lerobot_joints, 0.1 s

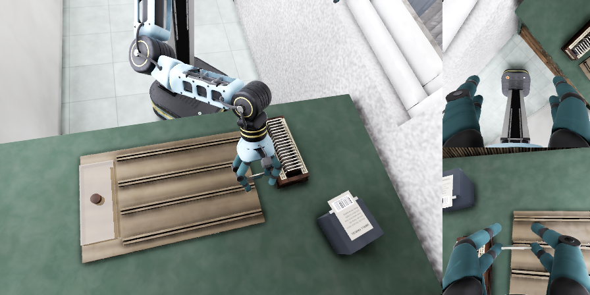R joints 31 49 -8 83 30 -81 132, 587 -533 132, 47 -33 -82, -67 -74 -9, 46, tips 19 -31 131, 19 31 131, -19 32 131, -19 -31 131. L joints 120 6 -99 65 -61 98 -32, 494 -4 336, 0 0 -100, 0 -100 0, 112, tips 19 66 131, 19 -66 131, -19 -66 131, -19 66 131. Torso joints 678. Base. Camera 556 -771 759, -14 38 -92, 84 54 10
{"right_j1.pos": 30.9, "right_j2.pos": 48.5, "right_j3.pos": -8.0, "right_j4.pos": 83.3, "right_j5.pos": 29.5, "right_j6.pos": -81.2, "right_j7.pos": 131.9, "right_grip.pos": 41, "right_thumb_x.pos": 18.6, "right_thumb_y.pos": -31.1, "right_thumb_z.pos": 131.3, "right_index_x.pos": 18.6, "right_index_y.pos": 31.3, "right_index_z.pos": 131.2, "right_middle_x.pos": -18.6, "right_middle_y.pos": 31.7, "right_middle_z.pos": 131.2, "right_ring_x.pos": -18.6, "right_ring_y.pos": -31.3, "right_ring_z.pos": 131.2, "left_j1.pos": 120.0, "left_j2.pos": 6.2, "left_j3.pos": -99.4, "left_j4.pos": 64.5, "left_j5.pos": -60.6, "left_j6.pos": 97.7, "left_j7.pos": -32.1, "left_grip.pos": 100, "left_thumb_x.pos": 18.6, "left_thumb_y.pos": 66.1, "left_thumb_z.pos": 131.0, "left_index_x.pos": 18.6, "left_index_y.pos": -66.1, "left_index_z.pos": 131.0, "left_middle_x.pos": -18.6, "left_middle_y.pos": -66.1, "left_middle_z.pos": 131.0, "left_ring_x.pos": -18.6, "left_ring_y.pos": 66.1, "left_ring_z.pos": 131.0, "t1.pos": 677.9, "forward.pos": 0.0, "left.pos": 0.0, "turn_left.pos": 0.0}

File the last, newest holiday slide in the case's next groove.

{"right_j1.pos": 40.7, "right_j2.pos": 40.4, "right_j3.pos": -14.8, "right_j4.pos": 76.5, "right_j5.pos": 24.0, "right_j6.pos": -80.8, "right_j7.pos": 133.4, "right_grip.pos": 42, "right_thumb_x.pos": 18.6, "right_thumb_y.pos": -30.6, "right_thumb_z.pos": 131.2, "right_index_x.pos": 18.6, "right_index_y.pos": 31.2, "right_index_z.pos": 131.7, "right_middle_x.pos": -18.6, "right_middle_y.pos": 27.7, "right_middle_z.pos": 130.8, "right_ring_x.pos": -18.6, "right_ring_y.pos": -27.5, "right_ring_z.pos": 130.4, "left_j1.pos": 120.0, "left_j2.pos": 6.2, "left_j3.pos": -99.4, "left_j4.pos": 64.6, "left_j5.pos": -60.6, "left_j6.pos": 97.7, "left_j7.pos": -32.1, "left_grip.pos": 100, "left_thumb_x.pos": 18.6, "left_thumb_y.pos": 66.1, "left_thumb_z.pos": 131.0, "left_index_x.pos": 18.6, "left_index_y.pos": -66.1, "left_index_z.pos": 131.0, "left_middle_x.pos": -18.6, "left_middle_y.pos": -66.1, "left_middle_z.pos": 131.0, "left_ring_x.pos": -18.6, "left_ring_y.pos": 66.1, "left_ring_z.pos": 131.0, "t1.pos": 677.9, "forward.pos": 0.1, "left.pos": 0.2, "turn_left.pos": 0.0}
